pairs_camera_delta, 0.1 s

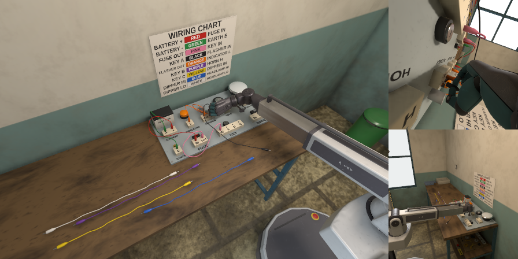R 83 -117 1112, -76 -12 64, -54 65 -53, 0, tips 18 37 104, 19 57 104, 7 33 77, -8 30 70, -17 31 62. Base. Camera 841, -3 -65 -76

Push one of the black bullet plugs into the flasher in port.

position x=+0 y=+0 z=+0 rotation rx=-0.1 ry=-0.1 rz=+0.0 thumb thumb_x=+1 thumb_y=+2 thumb_z=-1 index index_x=+1 index_y=-3 index_z=-2 middle middle_x=+0 middle_y=+0 middle_z=+2 ring ring_x=+0 ring_y=+0 ring_z=-1 little little_x=+0 little_y=+1 little_z=+1 | base forward=+0 left=+0 turn_left=+0.0
